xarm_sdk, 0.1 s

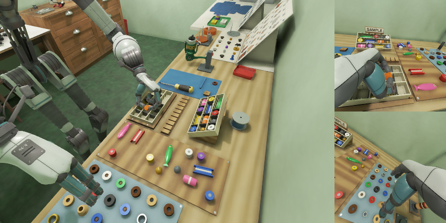R 583 -333 171, 0 0 -100, 100 0 0, 119, tips 21 -14 152, 30 130 154, 6 130 155. L 533 66 27, 12 -62 -78, -99 -15 -4, 8, tips 24 -37 133, 27 -75 135, 9 -55 79. Base. Camera 876 -366 582, -33 60 -73, 89 45 -3
right.set_servo_cartesian([583.4, -332.6, 171.2, -180.0, -0.1, 89.9])
right.set_gripper_position(850)
right.move_thumb(21.3, -13.6, 151.9)
right.move_index(29.9, 129.6, 153.6)
right.move_middle(5.8, 130.3, 154.5)
left.set_servo_cartesian([533.2, 66.2, 26.8, -177.3, -39.1, -83.2])
left.set_gripper_position(58)
left.move_thumb(23.8, -36.8, 132.9)
left.move_index(26.5, -75.1, 135.2)
left.move_middle(8.7, -55.4, 79.2)
base.move(0.0, 0.0, 0.0)

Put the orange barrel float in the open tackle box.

right.move_thumb(21.2, -13.5, 151.9)
right.move_index(30.0, 129.5, 153.6)
right.move_middle(5.7, 130.2, 154.5)
left.set_servo_cartesian([533.2, 66.1, 27.1, -177.3, -39.1, -83.2])
left.set_gripper_position(0)
left.move_thumb(25.3, -40.8, 131.4)
left.move_index(27.5, -71.6, 133.7)
left.move_middle(8.7, -55.4, 78.2)
base.move(0.1, 0.0, 0.0)
